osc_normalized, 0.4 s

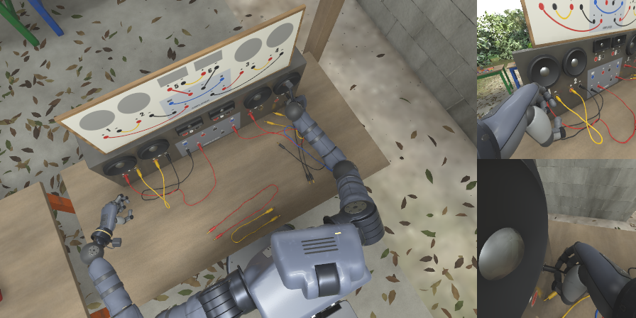R 641 -392 118, 56 13 -81, -6 -98 -20, 0, tips 14 39 106, 18 59 109, 7 45 63, -11 43 56, -22 42 51. L 505 418 205, 15 -57 -81, -93 19 -31, 12, tips 17 -28 106, 17 -66 108, 7 -44 74, -10 -40 66, -21 -39 60. Base. Camera 171 118 1355, 25 -13 -96, -47 -88 0

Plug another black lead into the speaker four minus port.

[0.047, 0.005, 0.000, 0.001, 0.014, -0.031, 1.00, 0.000, 0.000, 0.000, 0.000, 0.000, 0.000, 0.000, 0.000, 0.000, 0.000, 0.000, 0.000, 0.000, 0.000, 0.000, 0.000, 0.000, 0.000, 0.000, 0.000, 0.000, 0.76, 0.000, 0.000, 0.000, 0.000, 0.000, 0.000, 0.000, 0.000, 0.000, 0.000, 0.000, 0.000, 0.000, 0.000, 0.000, -0.003, 0.000, -0.003]
